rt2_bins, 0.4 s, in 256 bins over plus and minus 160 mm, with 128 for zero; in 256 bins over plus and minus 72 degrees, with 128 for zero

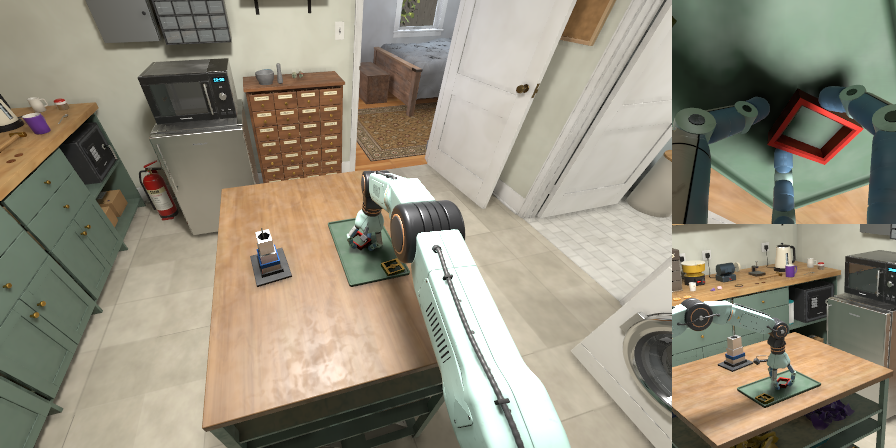R 693 -93 21, 5 3 -100, 88 47 6, 52, tips 0 -22 146, 35 20 146, -35 20 147. Base. Head -15 41. Camera 50 188 718, 73 -20 -66, -26 -97 0

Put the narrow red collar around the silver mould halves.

0 128 128 127 130 126 128 170 128 133 128 128 128 128 128 128 128 128 128 128 128 128
